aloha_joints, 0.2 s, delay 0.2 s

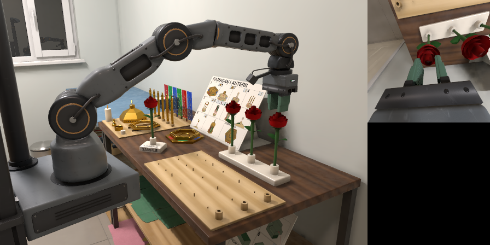R joints 21 51 49 0 81 -14, 623 -218 255, 0 0 -100, 13 99 0, 28. Torso joints 586. Base. Camera -167 -760 476, 58 76 -28, 79 -61 -2
[0.370, 0.882, 0.849, -0.001, 1.406, -0.243, 0.30, 0.586, 0.000, 0.000, 0.000]

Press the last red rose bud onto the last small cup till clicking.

[0.371, 0.610, 1.169, -0.001, 1.358, -0.244, 0.73, 0.586, 0.000, 0.000, 0.000]
